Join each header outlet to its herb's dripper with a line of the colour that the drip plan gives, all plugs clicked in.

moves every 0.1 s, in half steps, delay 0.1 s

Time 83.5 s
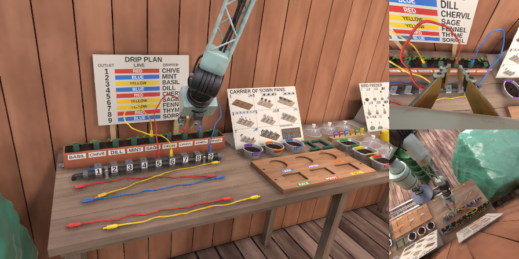C522 R496606521487570571598499519023e549441432

R475484439488528495500
R473492441484528497500
R469500438480528497500
R469504440476526501500
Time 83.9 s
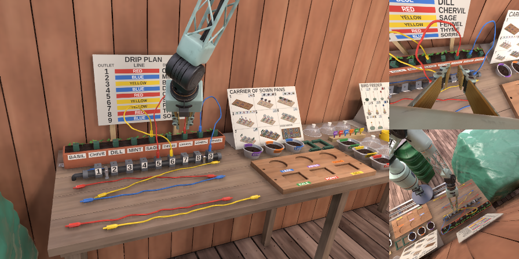C522 R492602508501575566600497501023e544438421

R465510440472526503500
R465512442470526507500
R463514446468524508500
R464514450467522510500
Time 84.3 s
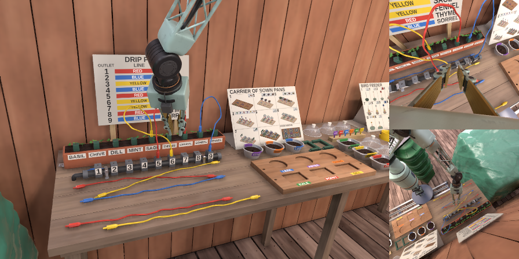C522 R485604496511585551598498482023e541440417

R466514454465520512500
R468516454463518514500
R468516456463518516500
R468516456463518518500
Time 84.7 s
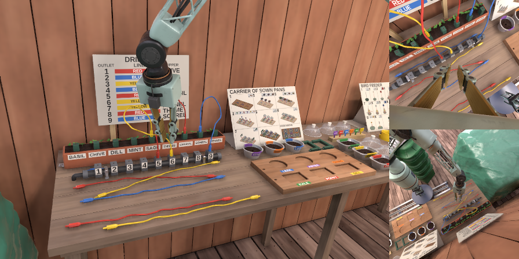C522 R478607486511595530595499468023e541442420

R468514458463516518500
R470512458463514520500
R470512460465516520500
R472512461465516522500
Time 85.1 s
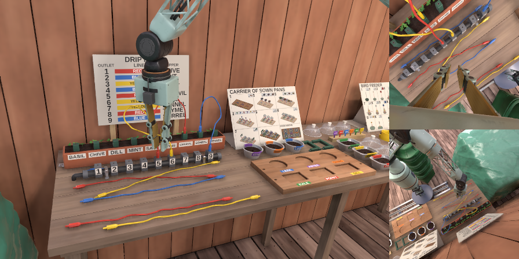C522 R472610476503600506590500457023e542444426

R470512460465516522500
R470512460465516522500
R470512460465516524500
R470512460465516524500
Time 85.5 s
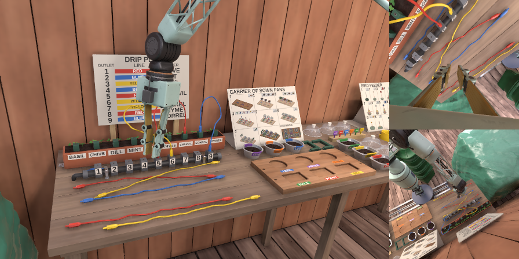C522 R467612468490598485584501446023e544446432

R472512463467518524500
R470512462469518525500
R470512460469520527500
R470510460471520527500
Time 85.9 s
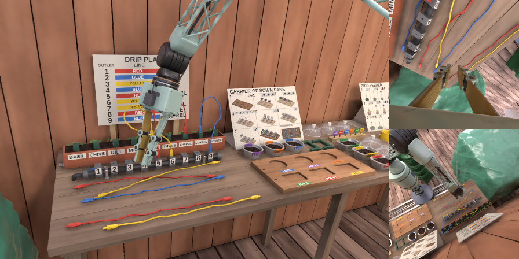C522 R461615459473591467577500436023e546450439

R468512458471522527500
R466512456473524525500
R466514458477526525500
R464514456479528525500
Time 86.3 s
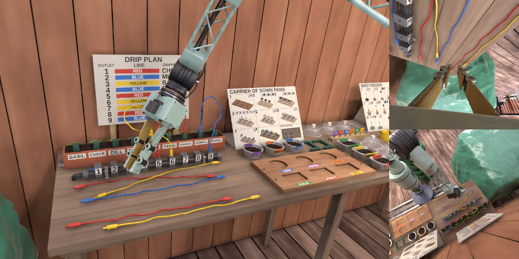C522 R454617450454578457567498425023e546455444

R462518452481530523500
R462520450485532521500
R462526450493532518500
R464530452497532516500
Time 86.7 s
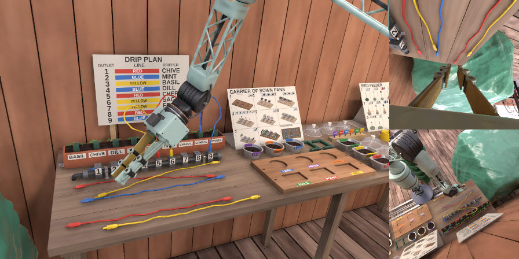C522 R447621439435564459550496414023e542460443

R462542450501526512500
R462552450504520508500
R468556456504512504500
R477548469502506502500
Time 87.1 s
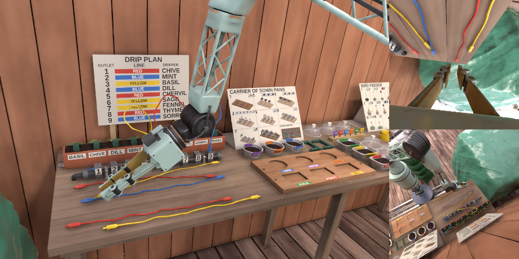C522 R439629429424558472534499406023e532466434

R489530483
hold
R500502500
hold
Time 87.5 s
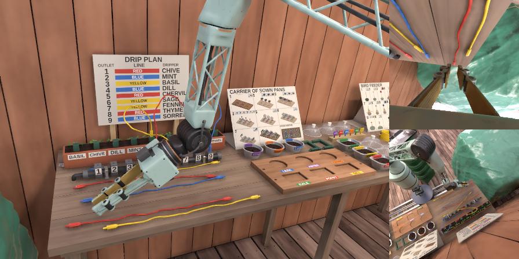C522 R436635424423558474532500405023e527472431

hold
hold
R478504493
R457510486
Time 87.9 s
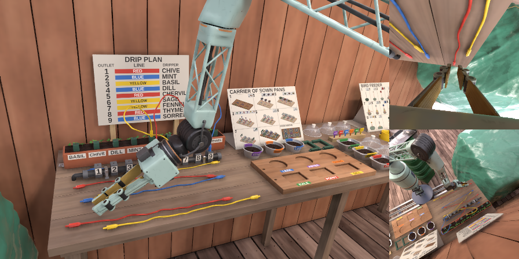C522 R436636424423558474532500405023e527472431

R443516481
R443518481
R453526484
R467534488
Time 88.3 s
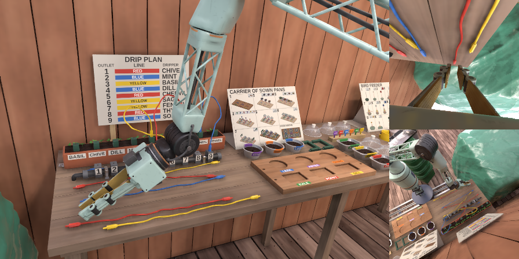C522 R426638421423558474532500405023e522476427

R482532495
R492526498
hold
R498506500
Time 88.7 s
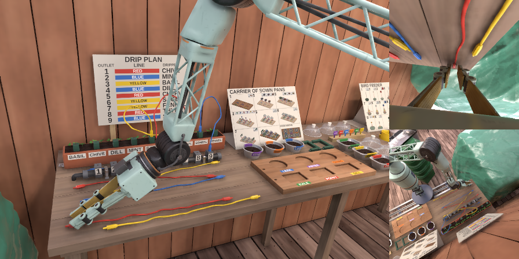C522 R421645419423558474532500405023e518483425

hold
R500500500
hold
R500498500500500500476
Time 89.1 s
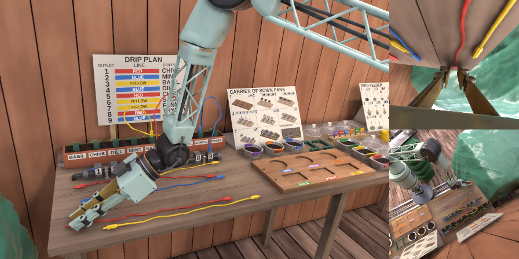C522 R421646419423558474532500405023e518484425

hold
R500500500
hold
hold
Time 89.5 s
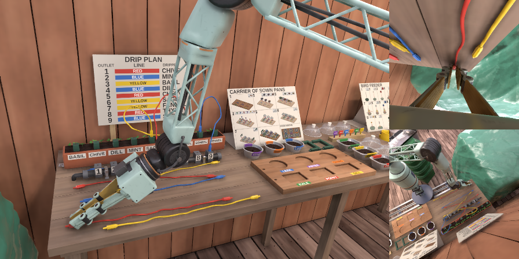C522 R421646419423558474532500405011e518484425

hold
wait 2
R502474508
R505448516
R511422525500496500500
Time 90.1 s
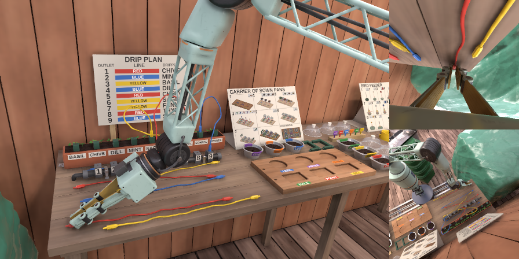C522 R421644420422558475531500405011e518483425

R511412529500490500500
R512404535502482498500
R514398537502472496500
R516402537506468492500
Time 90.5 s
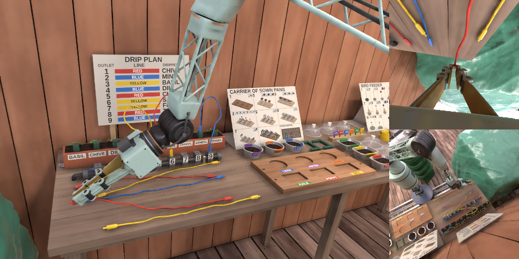C522 R423626426424558471536502407011e527468428

R516408539513466489500
R514414537519468487500
R512418537523470485500
R512422535525474485500
